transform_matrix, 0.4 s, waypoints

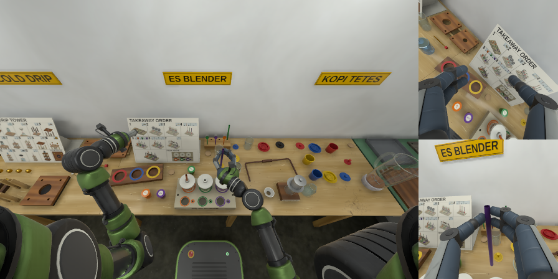R 499 -64 301, 99 12 -8, 12 -99 1, 5, tips 0 -12 145, 12 10 147, -12 10 147. L 521 365 366, 64 25 -73, 59 -77 25, 71, tips 0 45 145, 12 -44 146, -12 -44 146. Base. Head 0 52. Camera 107 1 896, 62 0 -78, 0 -100 0
right matrix: 0.075 0.118 0.990 0.499 0.017 -0.993 0.117 -0.064 0.997 0.008 -0.076 0.301; gripper: 0.005; thumb: 0.000 -0.012 0.145; index: 0.012 0.010 0.147; middle: -0.012 0.010 0.147
left matrix: 0.498 0.588 0.637 0.521 0.588 -0.769 0.251 0.365 0.638 0.249 -0.729 0.366; gripper: 0.071; thumb: 0.000 0.045 0.145; index: 0.012 -0.044 0.146; middle: -0.012 -0.044 0.146
base: 0.000 0.000 0.000
head: -0.001 0.901

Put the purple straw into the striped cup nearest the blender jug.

right matrix: 0.067 0.087 0.994 0.440 0.015 -0.996 0.086 -0.075 0.998 0.009 -0.068 0.295; gripper: 0.000; thumb: 0.000 -0.004 0.142; index: 0.012 0.004 0.144; middle: -0.012 0.000 0.143
left matrix: 0.498 0.589 0.637 0.521 0.588 -0.769 0.251 0.364 0.638 0.249 -0.729 0.366; gripper: 0.072
